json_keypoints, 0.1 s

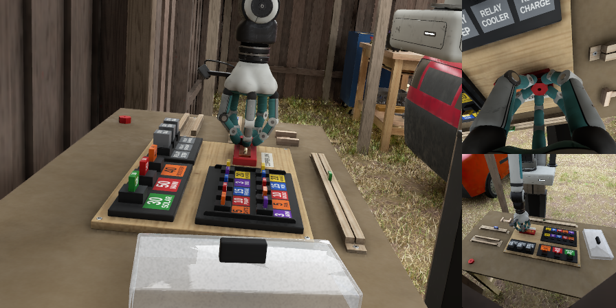R 461 46 905, 0 0 -100, -95 -32 0, 23, tips 0 -20 146, 20 -7 146, 12 16 146, -11 15 147, -18 -6 146. Base. Camera 518 1090 1153, -3 -96 -26, -100 0 8
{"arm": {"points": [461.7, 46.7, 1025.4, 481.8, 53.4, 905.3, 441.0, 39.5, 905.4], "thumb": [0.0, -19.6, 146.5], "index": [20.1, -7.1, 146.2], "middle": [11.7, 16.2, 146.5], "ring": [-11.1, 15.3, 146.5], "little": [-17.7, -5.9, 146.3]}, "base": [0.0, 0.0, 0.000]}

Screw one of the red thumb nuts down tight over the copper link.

{"arm": {"points": [461.8, 45.6, 1027.3, 482.8, 53.4, 907.4, 441.5, 38.5, 907.3], "thumb": [0.0, -20.5, 146.4], "index": [21.0, -7.1, 146.0], "middle": [11.7, 17.0, 146.4], "ring": [-10.9, 16.1, 146.3], "little": [-18.5, -5.7, 146.1]}}
